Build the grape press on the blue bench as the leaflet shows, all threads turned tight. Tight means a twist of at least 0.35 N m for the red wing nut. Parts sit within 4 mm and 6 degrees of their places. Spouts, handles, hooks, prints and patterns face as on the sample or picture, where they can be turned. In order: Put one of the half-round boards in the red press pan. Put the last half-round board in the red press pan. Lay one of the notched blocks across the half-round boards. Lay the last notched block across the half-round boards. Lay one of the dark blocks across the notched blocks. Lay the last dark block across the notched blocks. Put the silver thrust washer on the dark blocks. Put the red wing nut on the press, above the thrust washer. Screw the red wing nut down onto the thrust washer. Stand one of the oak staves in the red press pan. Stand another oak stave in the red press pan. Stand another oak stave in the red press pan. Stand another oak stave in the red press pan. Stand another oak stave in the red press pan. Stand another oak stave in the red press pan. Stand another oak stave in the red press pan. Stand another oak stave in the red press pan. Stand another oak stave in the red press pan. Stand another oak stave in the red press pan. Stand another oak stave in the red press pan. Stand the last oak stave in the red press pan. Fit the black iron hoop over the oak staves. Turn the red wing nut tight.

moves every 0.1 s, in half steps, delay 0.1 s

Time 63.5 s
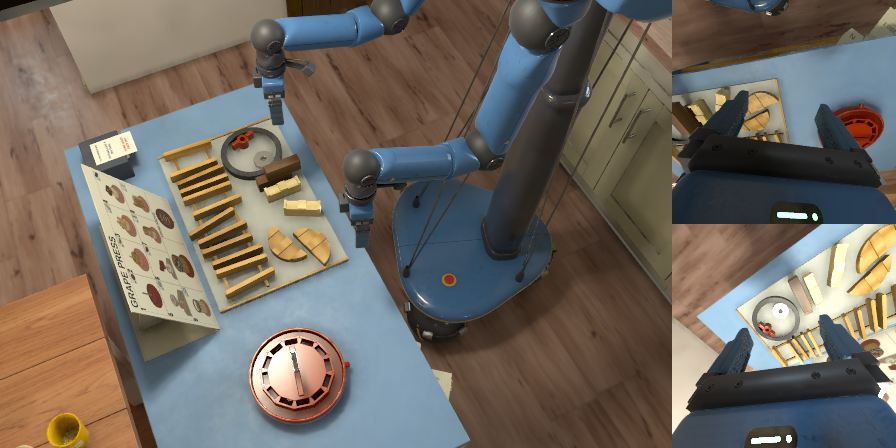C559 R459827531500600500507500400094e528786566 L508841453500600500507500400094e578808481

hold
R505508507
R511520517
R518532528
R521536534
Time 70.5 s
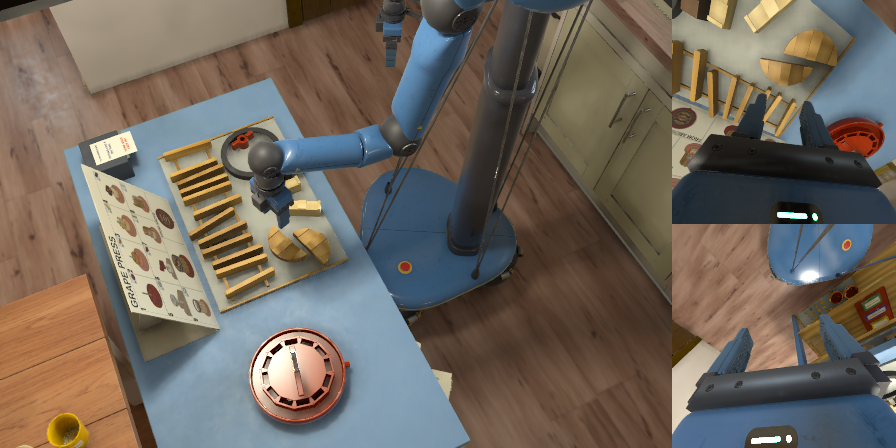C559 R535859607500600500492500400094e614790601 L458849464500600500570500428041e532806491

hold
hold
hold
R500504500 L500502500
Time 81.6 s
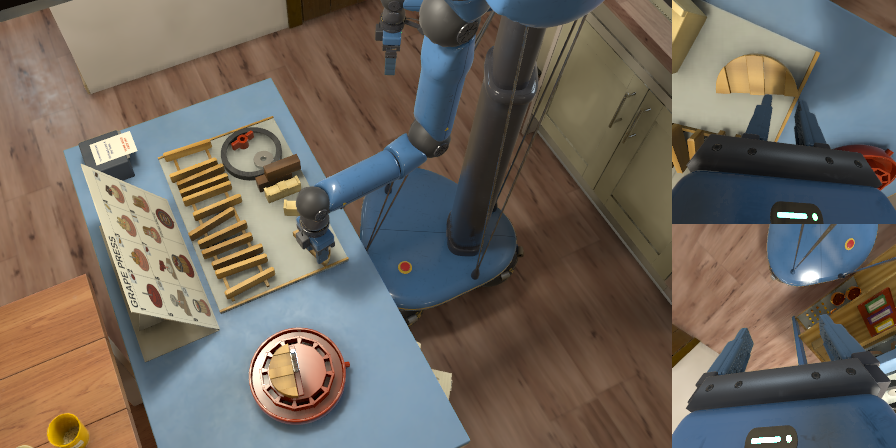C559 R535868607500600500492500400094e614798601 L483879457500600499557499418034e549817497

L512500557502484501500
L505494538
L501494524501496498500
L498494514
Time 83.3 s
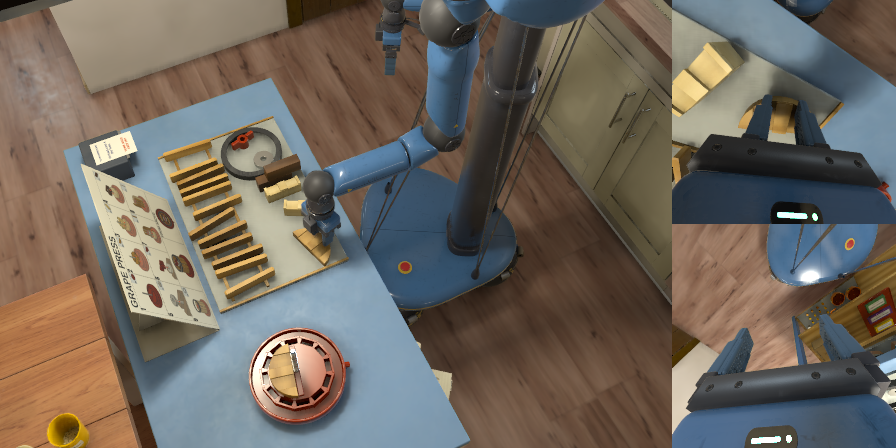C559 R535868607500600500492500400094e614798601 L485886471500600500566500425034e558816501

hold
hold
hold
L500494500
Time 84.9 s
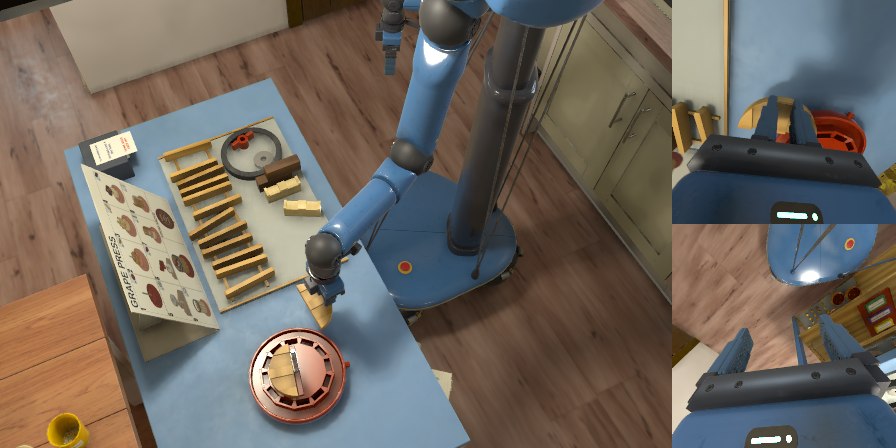C559 R535868607500600500492500400094e614798601 L488871418500600501547501412021e538815483

L503486375500526500500
L500488391498524499500
L499492411497522500500
L498496433499518502500
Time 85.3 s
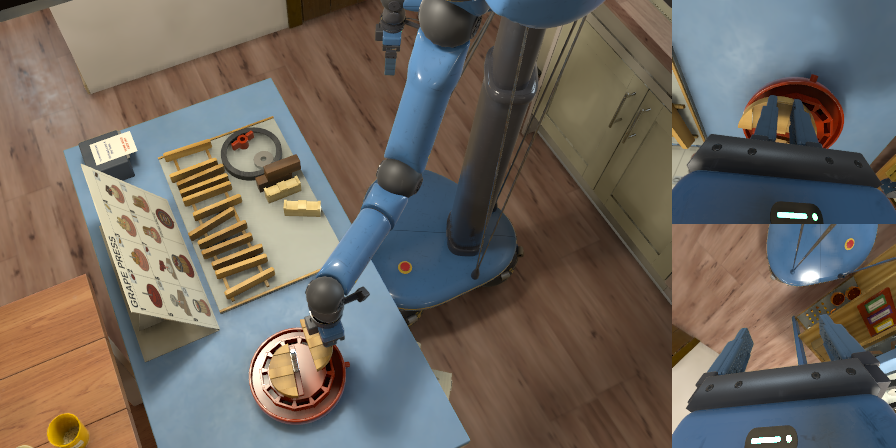C559 R535868607500600500492500400094e614798601 L489869393500600501530501405021e530808463

L496500455499514502500
L493502474498510499500
L494504485498506499500
L494504492
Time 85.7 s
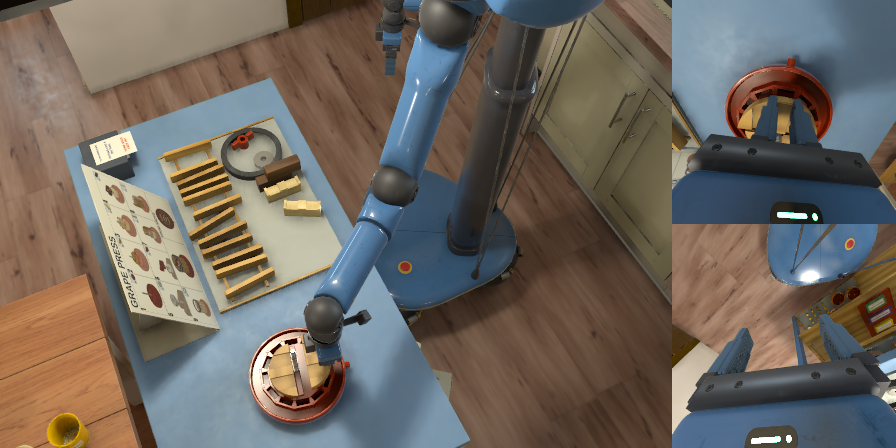C559 R535868607500600500492500400094e614798601 L488869384500600500521500402021e526802454

L494502498
L497500500
hold
hold
hold
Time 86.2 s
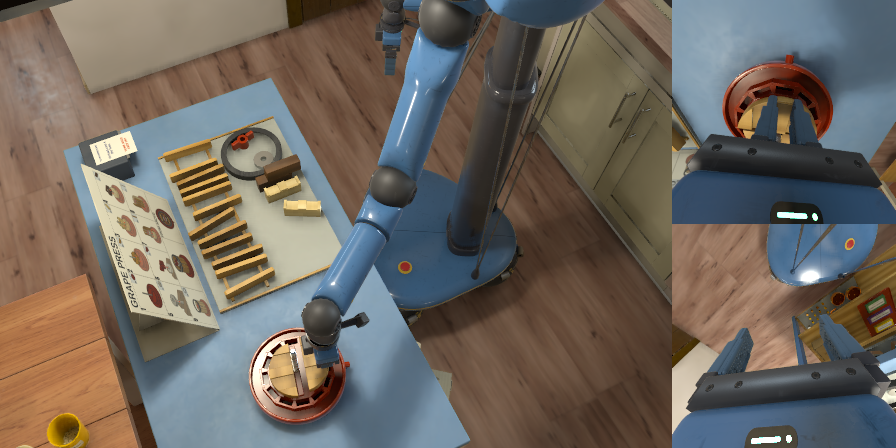C559 R535868607500600500492500400094e614798601 L487870383500600500520500402021e525801453

L497506500
L493514499500500503500
L487522497499500504500
L485526496498500506500
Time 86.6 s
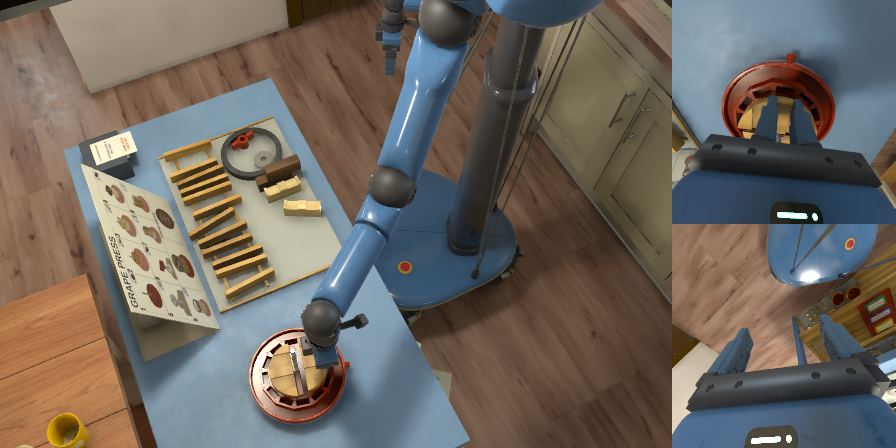C559 R535868607500600500492500400094e614798601 L486872383499600500520500402021e525801452

L490522497499500504500
L494514498
hold
hold
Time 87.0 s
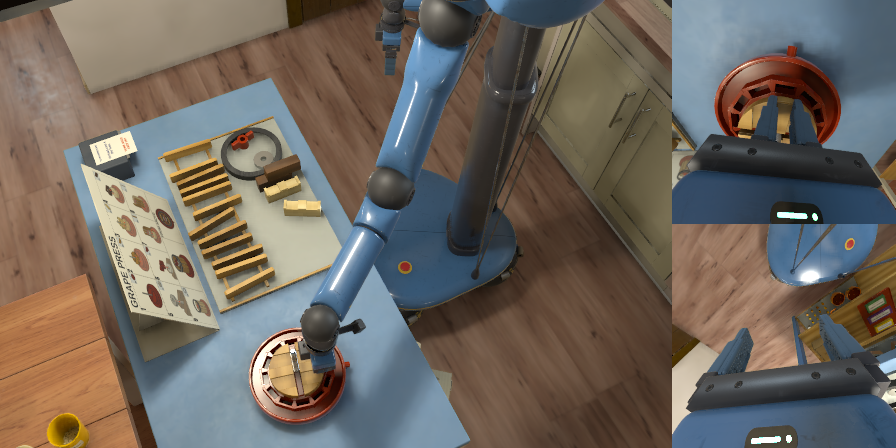C559 R535868607500600500492500400094e614798601 L484876382497600499520500402021e524799451

hold
L500504500502500501510
L500504500502500501507
hold
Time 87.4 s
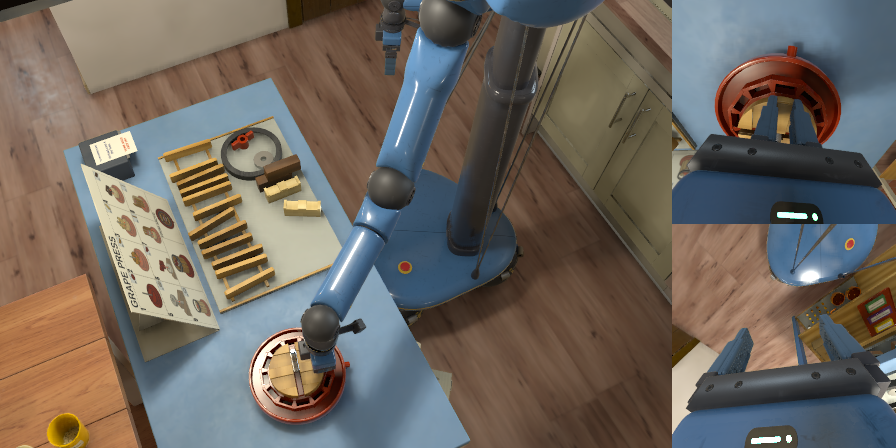C559 R535868607500600500492500400094e614798601 L484876382496600499520500402021e524799451

hold
L500502500
L500498503
L499490507
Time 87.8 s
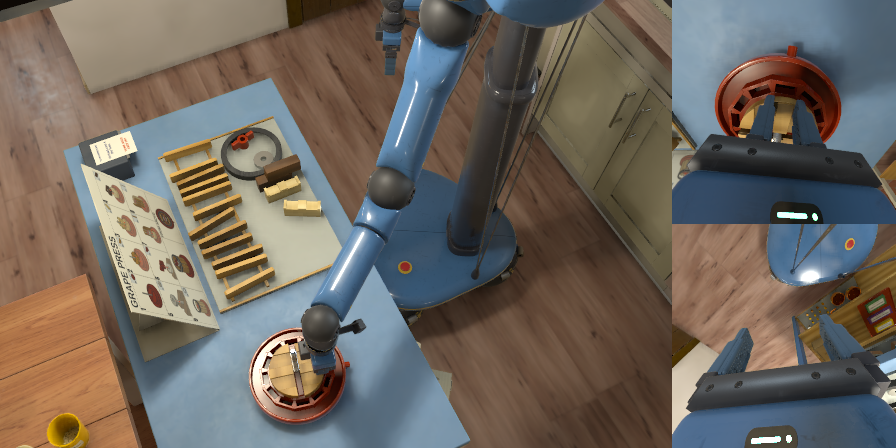C559 R535868607500600500492500400094e614798601 L484876382496600500520500402028e524799451

L495478525500502500500
L490470549498504499511
L484472588500506497500
L479476618501508498500
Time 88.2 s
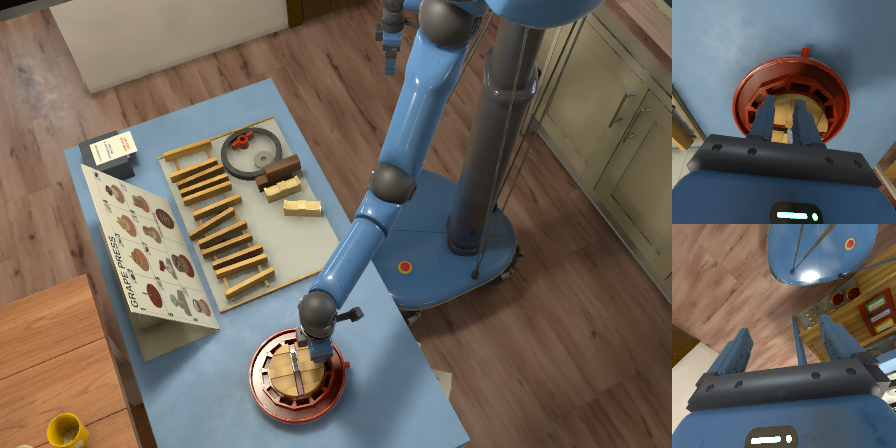C559 R535868607500600500492500400094e614798601 L482871390497600499518500402028e525803457

L476482631500508500500
L476488634500508500500
L476492634501510498500
L475494636501508498500
